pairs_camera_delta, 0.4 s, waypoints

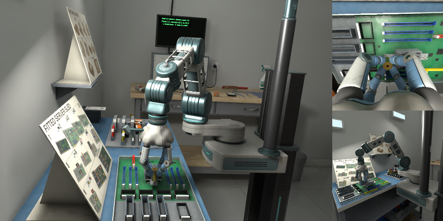R -38 194 994, -6 97 22, 64 -13 76, 20, tips 0 -20 157, 20 0 157, 0 19 157, -19 0 157. Base. Camera 486, 7 -97 -22

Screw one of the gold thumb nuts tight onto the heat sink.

position x=+0 y=+5 z=+1 grip=-15 thumb thumb_x=+0 thumb_y=+11 thumb_z=-5 index index_x=-20 index_y=+0 index_z=-11 middle middle_x=+1 middle_y=-21 middle_z=-12 ring ring_x=+20 ring_y=+0 ring_z=-11 | base forward=+0 left=+0 turn_left=+0.0
